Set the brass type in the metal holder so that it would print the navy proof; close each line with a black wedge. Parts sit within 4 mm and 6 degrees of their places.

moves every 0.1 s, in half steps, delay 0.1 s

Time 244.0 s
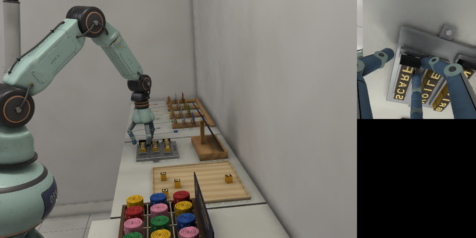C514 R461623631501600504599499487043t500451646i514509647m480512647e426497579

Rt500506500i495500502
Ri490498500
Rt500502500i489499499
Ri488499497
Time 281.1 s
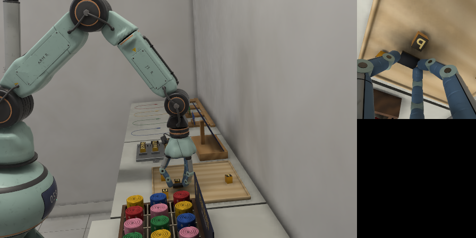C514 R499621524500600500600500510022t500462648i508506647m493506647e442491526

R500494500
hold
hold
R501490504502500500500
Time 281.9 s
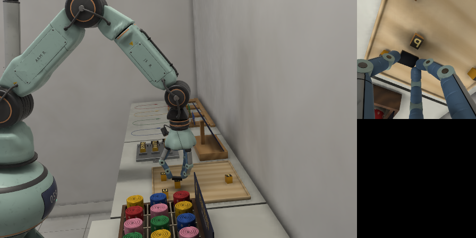C514 R499615527497600508600503509021t500462648i507504648m492504647e441490525

R500498522515502505500
R500512512508500503500
R499524504
R500526500502500500500
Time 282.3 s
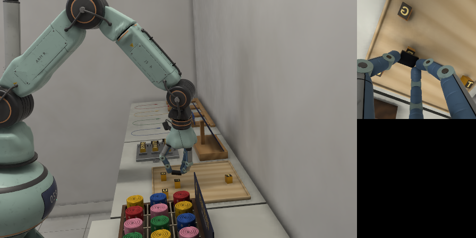C514 R499616532493598517600505508021t500462648i507504648m492504647e443492525

R500520500
R500516500
R500510500
R500506500
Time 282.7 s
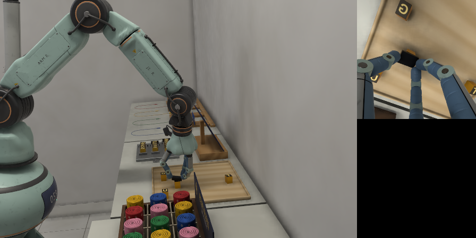C514 R499620532493598518600505508020t500462648i507503648m492504646e445494525

R500506500i501501499m501500500
Ri502503500m501501501
Ri502503500m502500500
Ri500501499m502498500
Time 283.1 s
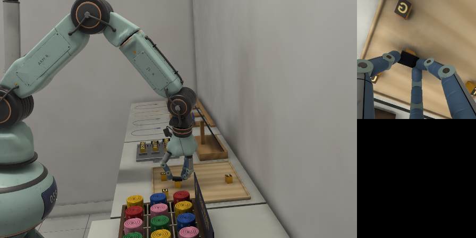C514 R499621532494598518600505508021t500463648i509505647m494506646e445494525

Ri498499499m501495500
Ri498498499m500493500
hold
hold
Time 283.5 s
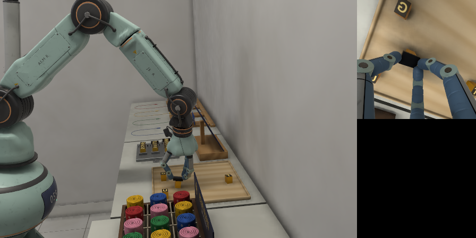C514 R499621532494598518600505508020t500463648i509505647m495506647e445494525

hold
hold
Rt500493500m498499500
Rt500489501m495499500
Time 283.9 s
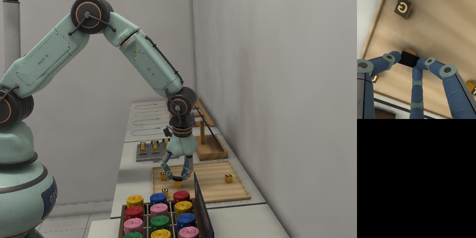C514 R499620532494598518600505508020t500463648i509504647m495505647e445494525

Rt500488501m495498500
Rt500489500m495498500
Rt500493499
Rt500497499m498498500
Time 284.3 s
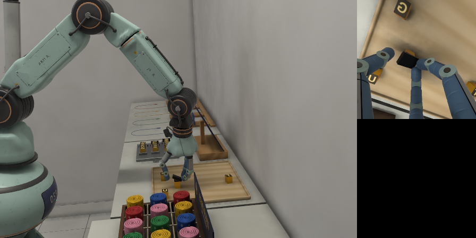C514 R499621532494598518600505508031t500448648i508504647m491504646e445494525

Rt500500499m500499500
Rm503499500
Rm504500500
Rm504500500
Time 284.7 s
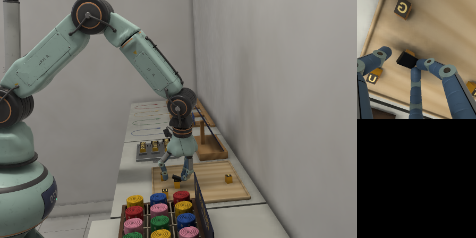C514 R499621532493598518600505508030t500448647i508504647m493504647e445494525

Rm504500500
hold
Rm502500499
Rm500500499
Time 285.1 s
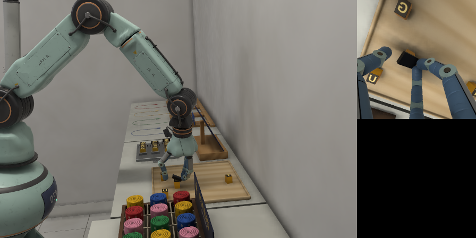C514 R499621532493598518600505508030t500448647i508504647m495504647e445494525

Rt500501500m499500499
hold
R502500500
R504500501t500501500i498499500
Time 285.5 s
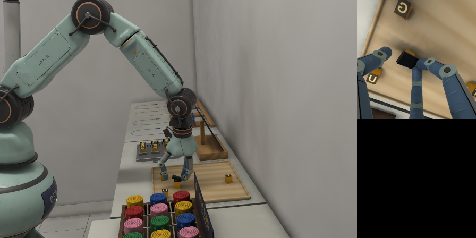C514 R499621532493598518600505508030t500448647i508504647m493505646e445494525

R504498501
R502496498
R502490498i499500499
R503480496
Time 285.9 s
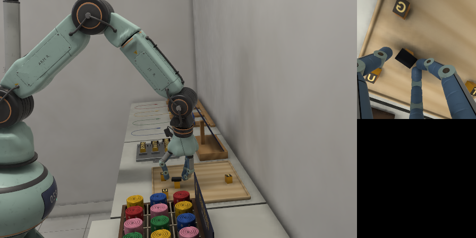C514 R500620532493598518600505508029t500449647i507504647m493504647e445494525

R501474496496500499500
R500472498494500497500
R498472500487500496500
R498472500477502492500
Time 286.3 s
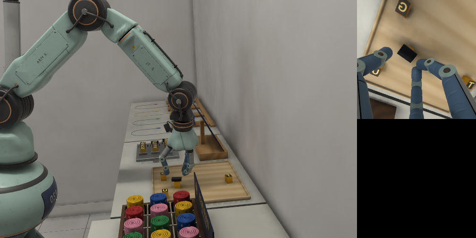C514 R500615531495599515600504507029t500449647i508504647m493504646e441490526

R500478502477502492500
R500488502485500495500
R500498500490500496500
R500500500
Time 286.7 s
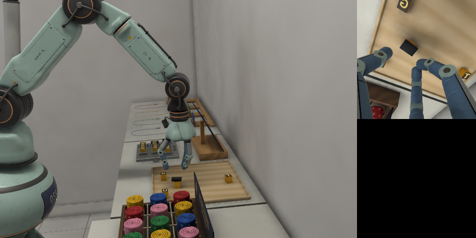C514 R500611531500600501600500507029t500449647i508504647m493504646e438487529

hold
hold
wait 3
R498502500
hold
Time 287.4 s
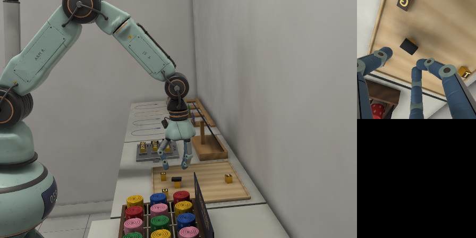C514 R500611531500600500600500506029t500449647i508504647m493504646e438487529

hold
hold
R499502504484502499500
R499506508468506497500
R498512514454508494500
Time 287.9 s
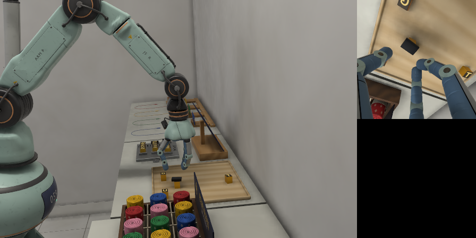C514 R500612531501599489600499504029t500449647i508504647m493504646e438487533

R497516516444510495500
R497518516440510494500
R500520514440510494500
R500518512448508495500
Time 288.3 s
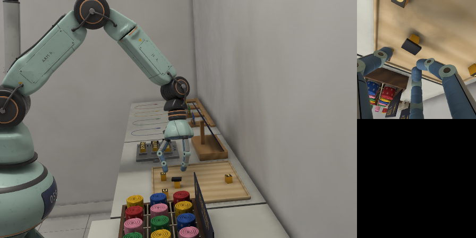C514 R499615533503589454600496499029t500449647i508504647m493504646e443495547

R501514508458506497500
R499508504476504498500
hold
hold
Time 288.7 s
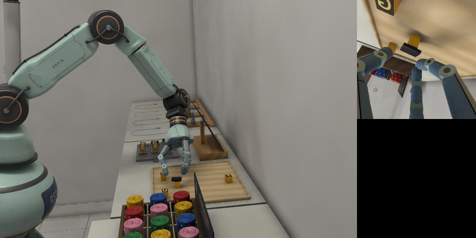C514 R499617534502574433600494497029t500449647i508504647m493504646e447503553

hold
Rt500502500
hold
hold
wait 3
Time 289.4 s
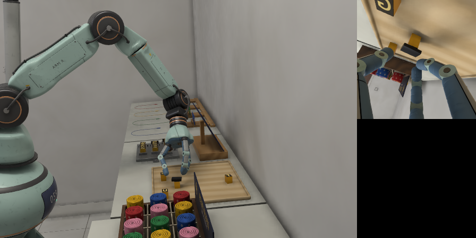C514 R499617534502574433600494496028t500451647i508504647m493504646e447503553

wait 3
R500500500502500500500
R500500498506500501500
R501498496516502501500
R501496494526504500500
R500496490535506500500
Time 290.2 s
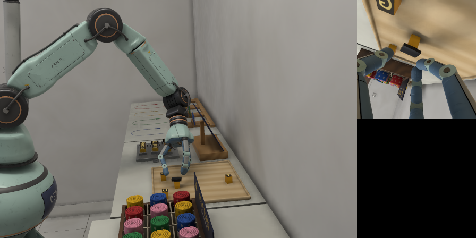C514 R499617533501581442600495494028t500451647i508504647m493504646e446499549

R500496488543506499500
R500496488547506498500
R500496488547506498500
R500498488545506499500
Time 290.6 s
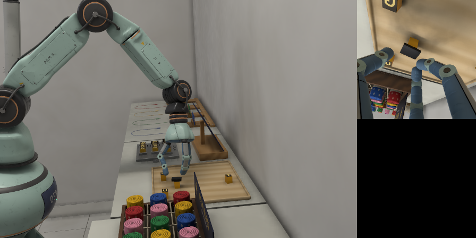C514 R499617532500596471599497488028t500451647i508504647m493504646e442491539

R500500488545506499500
R500502488547504500500
R500502488547504500500
R500502488547506500500
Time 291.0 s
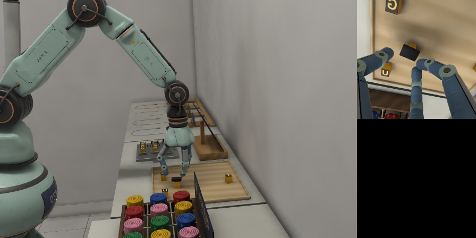C514 R499617530500600505599501484028t500451647i508504647m493504646e441489528

R500504490547506500500
R500506490547506498500
R500506490547506498500
R499506492547506500500
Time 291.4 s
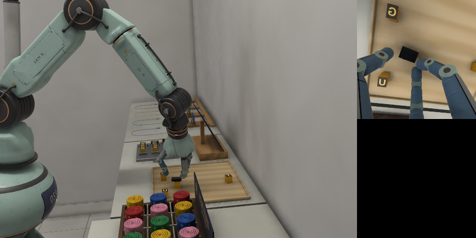C514 R499618529501592538598507480028t500451647i508504647m493504646e443493517

R501508492545504499500
R501508492539504498500
R499506494533504497500
R498504498522504500500
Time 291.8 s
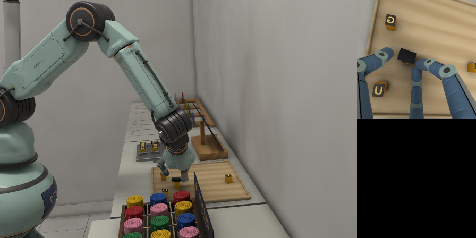C514 R499619528504576565597512480028t500451647i508504647m493504646e447500507

R500502500510502500500
R500502500
hold
hold
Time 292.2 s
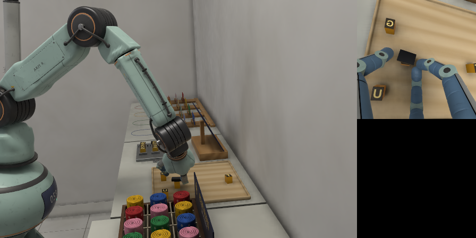C514 R499619528504575567597513479028t500451647i508504647m493504646e448502506

R497510504
R497520508
R499522506
R500520502
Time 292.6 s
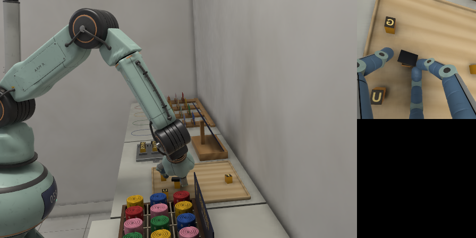C514 R498622529504575566597513479028t500451647i508504647m493504646e449504506

R500514500
R500508500
R500504500
hold
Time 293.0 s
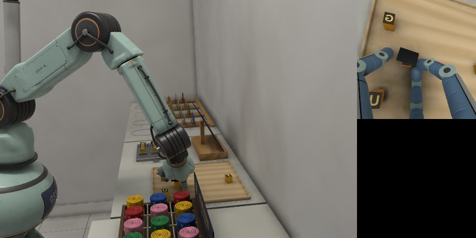C514 R498624529504575566597513479028t500451647i508504647m493504646e450505506

hold
hold
Rt500514499
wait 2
Rt500507500
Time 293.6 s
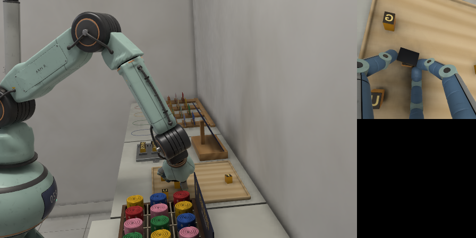C514 R498624529504575566597513479022t500461647i508505647m493504646e450505506

Rt500509499i498497499
Rt500511499i497495499
Rt500512498i496492498
Ri495489496
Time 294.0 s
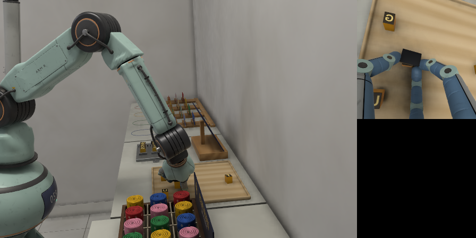C514 R498624529504575566597513479021t500465647i508508648m493504646e450505506

Rt500510497i494486494
hold
hold
R500496500
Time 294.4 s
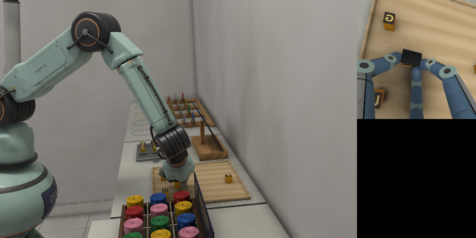C514 R498624529504575566597513479020t500465647i508507648m493504646e450505505

R500490500
R500482500
R500478500
R500486500
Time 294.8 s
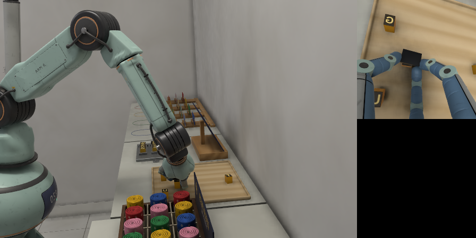C514 R498621529504575566597513479020t500465647i508507648m493504646e449503506

hold
hold
R500498500
hold
hold
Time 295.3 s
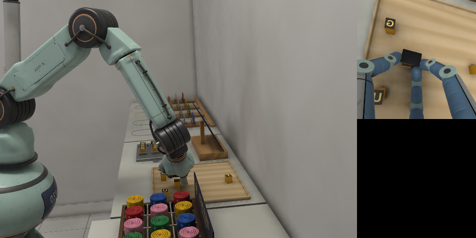C514 R498620529504575566597513479020t500465647i508507648m493504646e449502506

R500500500498500500500
R500498502490500500500
R499496506480500501500
R498494510469498501500
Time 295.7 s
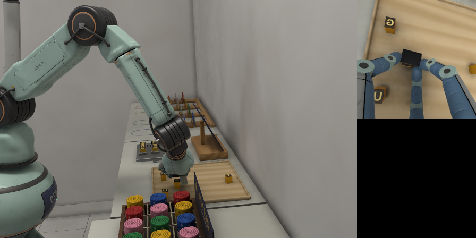C514 R498620529504579561597511478020t500465647i508507648m493504646e447500509

R498492512462498500500
R500492514456498499500
R498494514453496500500
R498494514453496500500
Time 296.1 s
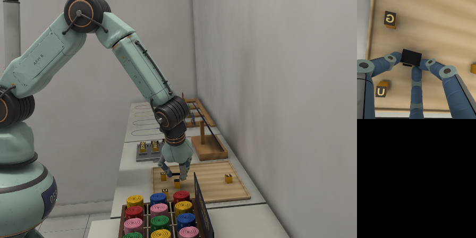C514 R498619531503594533598504478020t500465647i508507648m493504646e442491520

R500496514455498501500
R499498516455498501500
R499498516453498500500
R499500516454498498500
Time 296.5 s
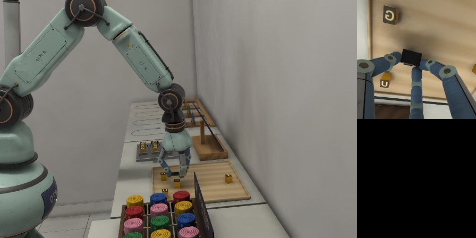C514 R498619533503600500598497480020t500465647i508507648m493504646e440489531

R498502514456498499500
R498504514453498500500
R500504514453498500500
R500506514453498500500
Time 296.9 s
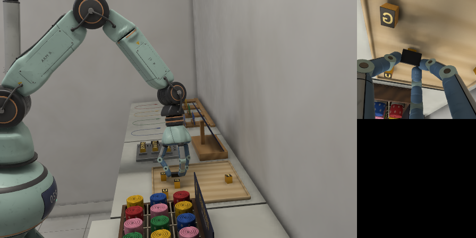C514 R497619535504594467598490485020t500465647i508507648m493504646e442492542

R498506514456498499500
R500506514458498499500
R500506512464498500500
R499506508474498500500
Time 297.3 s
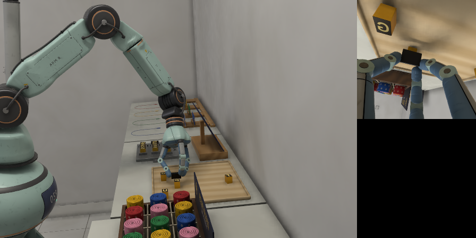C514 R497620537505580440598486490020t500465647i508507648m493504646e445501553

R499504504486498500500
R500502502494500499500
R500500500498500500500
hold
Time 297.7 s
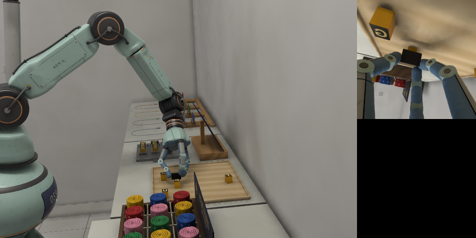C514 R497620538506575435598485492020t500465647i508507648m493504646e446503556

hold
R502508498492502499500
R505516495487502496500
R505518493488500496500
R503514492
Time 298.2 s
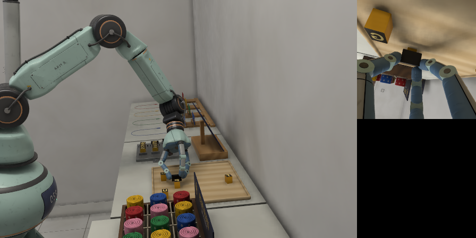C514 R498622537507571430598482492020t500465647i508507648m493504646e448507558

R499510494
R499506496
R500504498
hold
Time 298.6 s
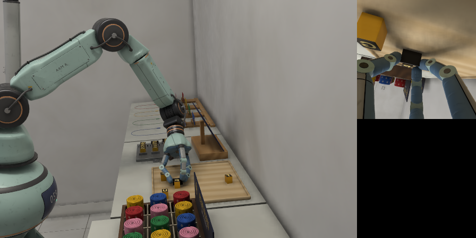C514 R498624536507570429598482492020t500465647i508507648m493504646e449509558

hold
Rt500489500i504502500
Rt500478499i507504500
Rt500477499i508505500
